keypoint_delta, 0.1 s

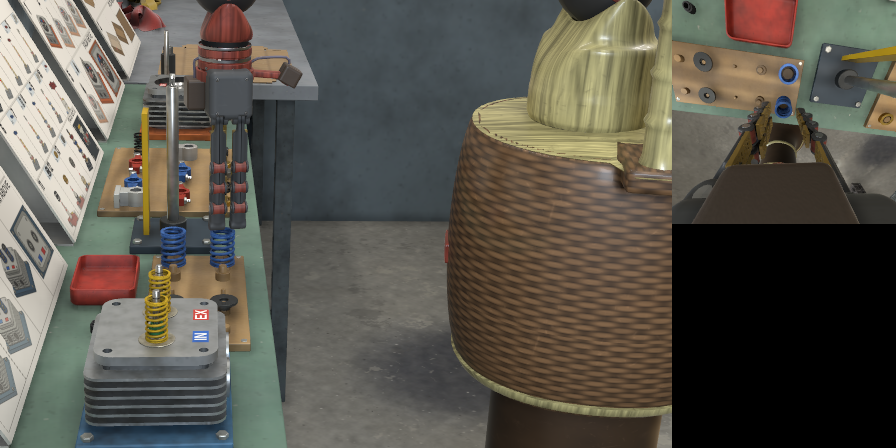R -120 447 1278, 0 100 0, -28 0 96, 41. Camera 534, 2 34 94, 100 -5 0

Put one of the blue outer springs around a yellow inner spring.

R500501500500501501500501501
